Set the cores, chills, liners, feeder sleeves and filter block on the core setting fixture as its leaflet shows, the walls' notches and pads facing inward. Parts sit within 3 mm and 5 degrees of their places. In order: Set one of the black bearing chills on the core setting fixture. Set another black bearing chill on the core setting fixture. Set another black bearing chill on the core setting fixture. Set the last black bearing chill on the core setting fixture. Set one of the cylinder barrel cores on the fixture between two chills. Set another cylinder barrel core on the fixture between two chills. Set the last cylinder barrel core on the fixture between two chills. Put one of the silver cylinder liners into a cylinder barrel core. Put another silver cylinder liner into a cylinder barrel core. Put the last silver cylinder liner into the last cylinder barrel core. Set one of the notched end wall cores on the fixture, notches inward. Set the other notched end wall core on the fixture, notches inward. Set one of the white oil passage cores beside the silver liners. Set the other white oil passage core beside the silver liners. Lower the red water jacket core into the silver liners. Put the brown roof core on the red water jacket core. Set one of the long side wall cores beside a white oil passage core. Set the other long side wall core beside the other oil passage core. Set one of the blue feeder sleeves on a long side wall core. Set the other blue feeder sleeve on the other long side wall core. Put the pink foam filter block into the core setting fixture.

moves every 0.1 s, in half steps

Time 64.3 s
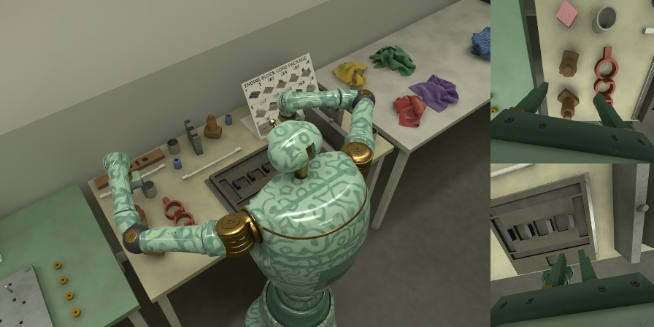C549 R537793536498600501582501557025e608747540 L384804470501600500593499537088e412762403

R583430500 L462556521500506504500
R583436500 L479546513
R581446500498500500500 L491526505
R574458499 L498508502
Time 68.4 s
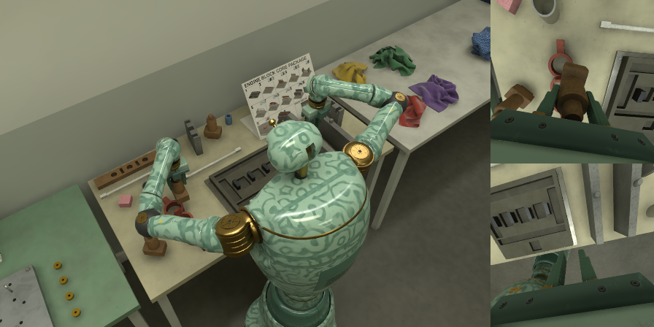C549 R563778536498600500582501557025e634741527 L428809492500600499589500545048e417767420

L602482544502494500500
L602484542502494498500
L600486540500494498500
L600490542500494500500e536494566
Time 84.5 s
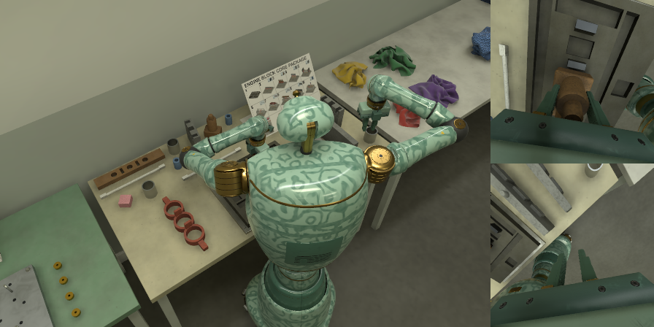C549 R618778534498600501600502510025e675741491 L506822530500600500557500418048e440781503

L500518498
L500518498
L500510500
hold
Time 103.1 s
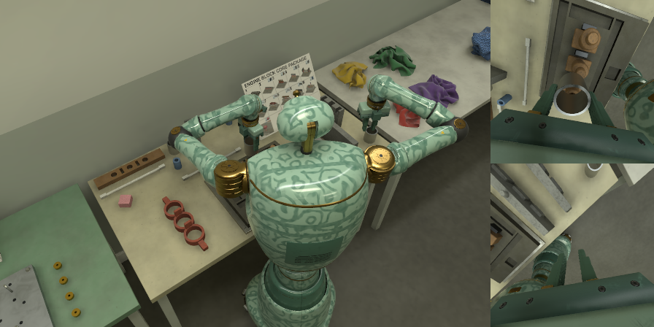C549 R618778534498600501600501509025e675741491 L501795530499600498559499419056e435758508

L534516500
L516512498500502500500
L506506497
hold
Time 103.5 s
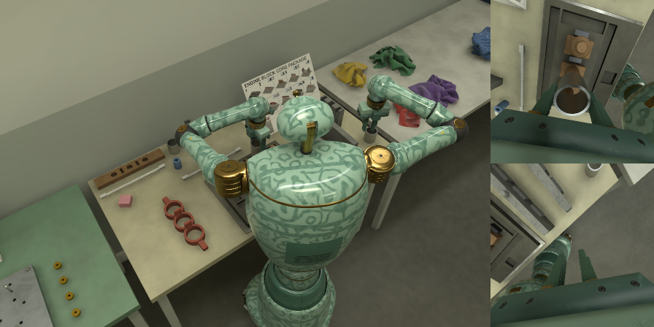C549 R618778534498600501600502510025e675741491 L506798530499600499557500418056e439760511

L500498500
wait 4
L500498498
L500498496
hold
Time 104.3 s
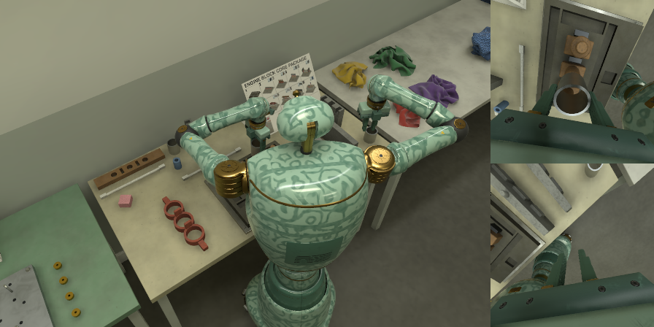C549 R618778534498600501600502509025e675741491 L506798530499600499557499418056e439760511

hold
hold
L500502498
L500508498500500498500
L500516498
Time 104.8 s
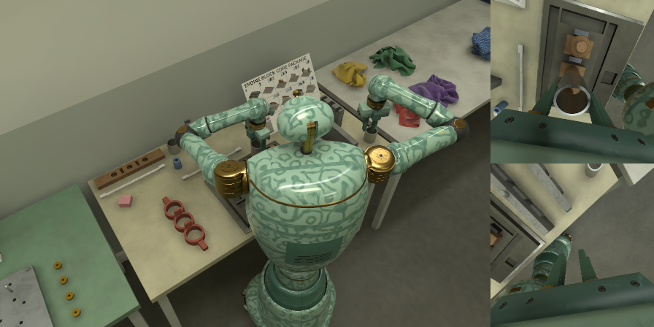C549 R618778534498600501600502509025e675741491 L506799530500600499557499418056e439761510

L500522498e501530494
L500526498e503532494
L500524498
L500522500
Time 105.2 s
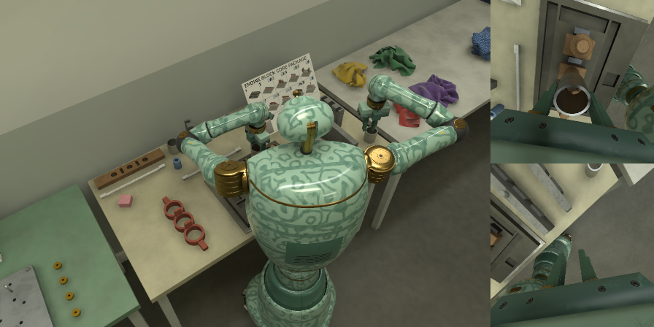C549 R618778534498600501600502509025e675741491 L506804530500600499557499418056e439767509

L500520500
L500512498
hold
hold
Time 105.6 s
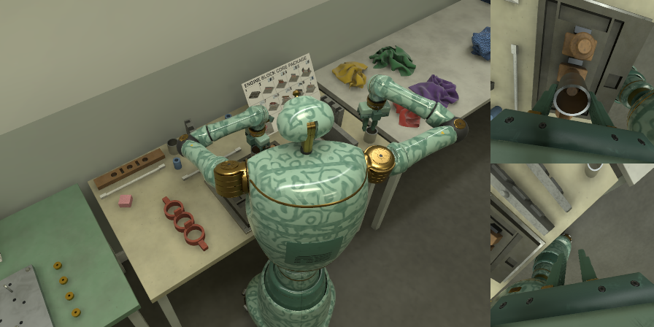C549 R618778534498600501600502509025e675741491 L506808530500600499557499418056e439770508

hold
L500512498
L502528498
L500540498
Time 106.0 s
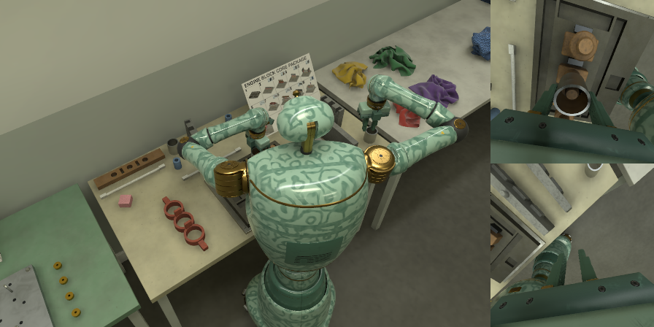C549 R618778534498600501600502509025e675741491 L506812530500600499557499418056e439772507

L500544498
L500542498
L500536498e506536485
L500528498
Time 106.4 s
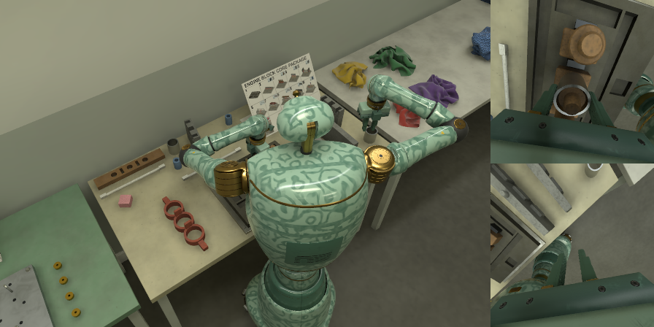C549 R618778534498600501600502509025e675741491 L506821530500600499557499418056e440780504

L500520498
L500510498
hold
L500500498500500500500
hold
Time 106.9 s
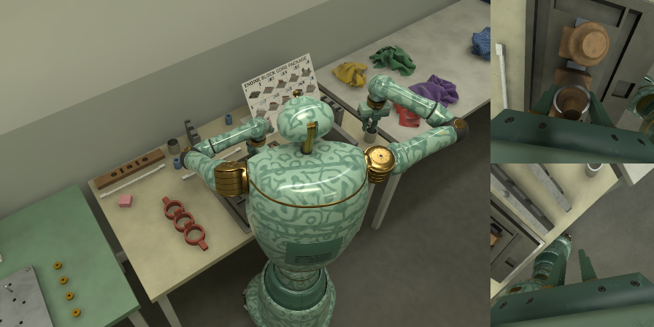C549 R618778534498600501600502509025e675741491 L506823530500600499557499418056e441782503

L500502498500500500515
L500502498500500500510
hold
hold
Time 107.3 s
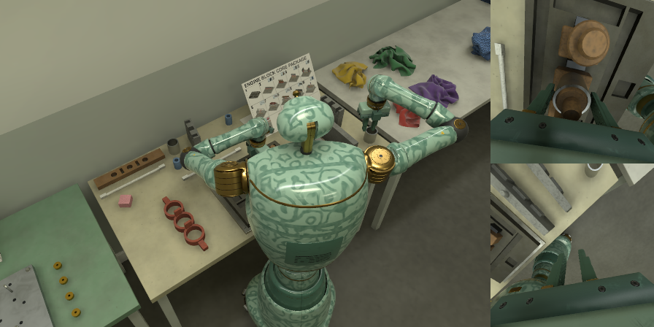C549 R618778534498600501600502510025e675741491 L506824529500600499557499418066e441782503

L500496500
L500480500
L498460500
L494442503500498500500
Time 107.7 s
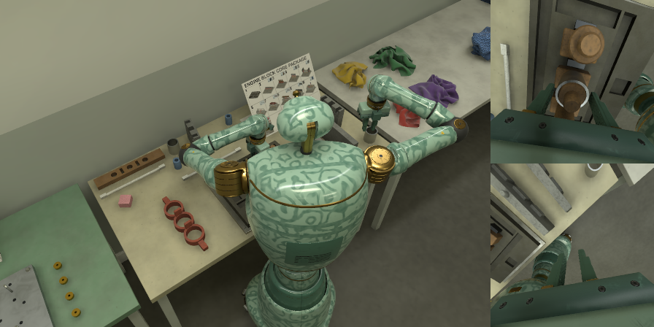C549 R618778534498600501600502509025e675741491 L506818530500600499557499418066e440779504

L485430506502496500532
L458432519504488500500e468450498
L432444533506480499500e457460479
L414462541508476499500e449472464
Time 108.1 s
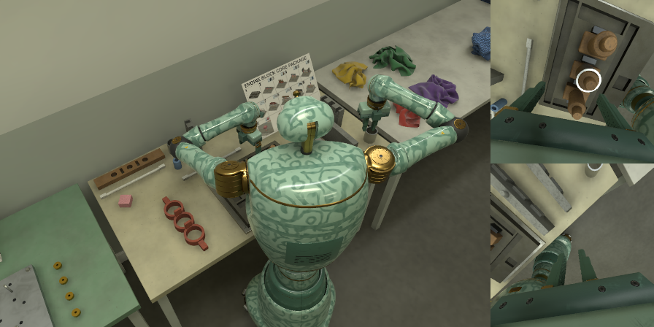C549 R618778534498600501600502510025e675741491 L495805535500600503565502424098e433768504

L407474544508474501500e450482458
L405486544508472501500e458494457
L405492546510472499500
L403496548510472499500
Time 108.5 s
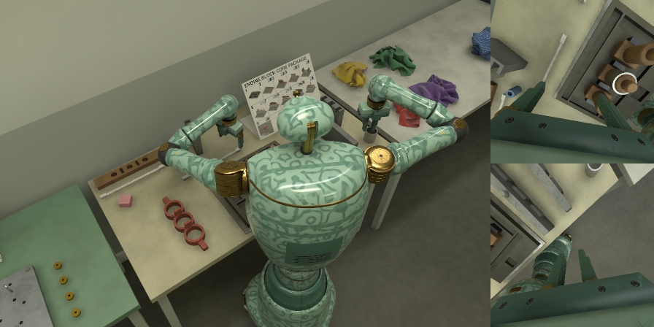C549 R618778534498600501600502509025e675741491 L475802545500600509579506440098e424766494

L403500548510472499500
L403504546512472499500
L403508546512472499500
L403512546510472497500e491516477
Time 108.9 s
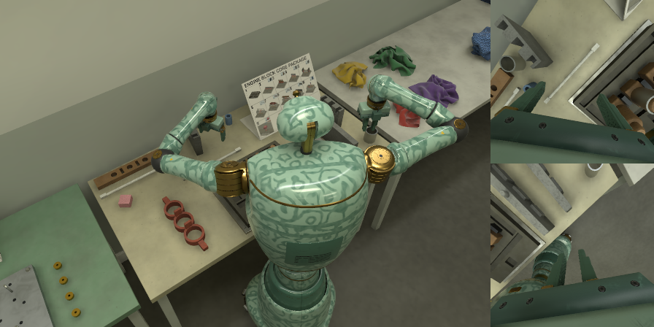C549 R618778534498600501600502509025e675741491 L454803555499599516590508458098e419767487

L403514548510474497500
L405518548512474497500
L407520546512472497500
L407524544512472497500
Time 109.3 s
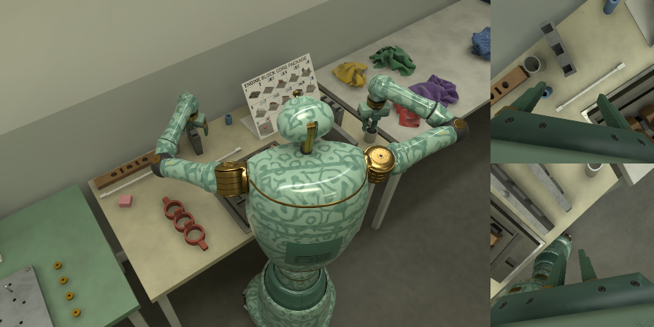C549 R618778534498600501600502509025e675741491 L436806564499598522597506475098e418769484

L407528546512474497500
L407534546511474495500
L411538545511476495500
L417546543511476495500
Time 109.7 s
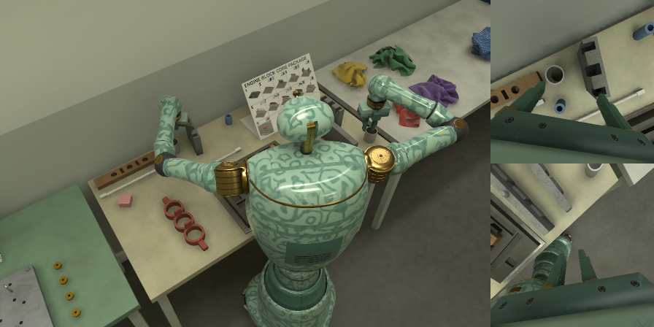C549 R618778534498600501600502509025e675741491 L416813574499596528600503494098e421772487

L424554540511478495500
L441564529508484497500
L462568519506490499500
L483560510504494501500
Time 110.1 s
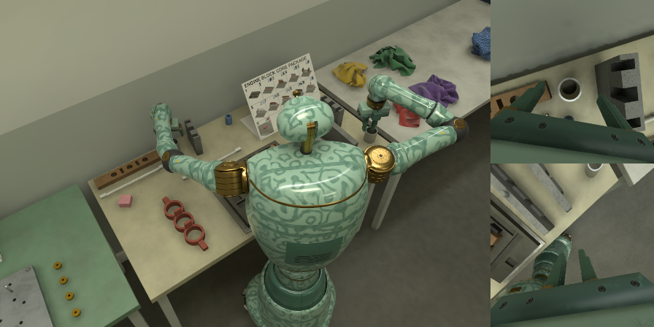C549 R618778534498600501600502509025e675741491 L403828581499594533600499507098e426774493

L497546504
L502526502
L502510500
hold
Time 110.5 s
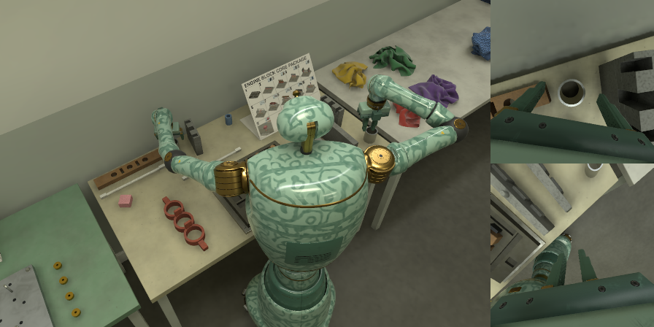C549 R618778534498600501600502509025e675741491 L403833581498594534600500508098e428776494

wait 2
L500498500
L500506500
L502520502
L504532501
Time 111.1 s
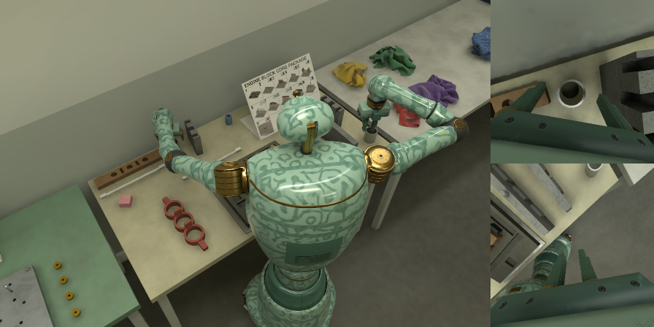C549 R618778534498600501600502509025e675741491 L403835581498594534600500508098e429777495

L502538500
L500536498
L500530500
L500518500
